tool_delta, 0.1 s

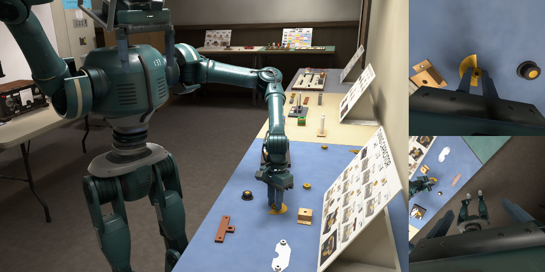R -134 121 847, 0 100 0, -76 0 -65, 110. L 204 617 1034, -1 100 -1, -52 0 85, 23. Base. Camera 631, -1 34 94, 100 4 0

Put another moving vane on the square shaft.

L500500496500500500477 B500500500
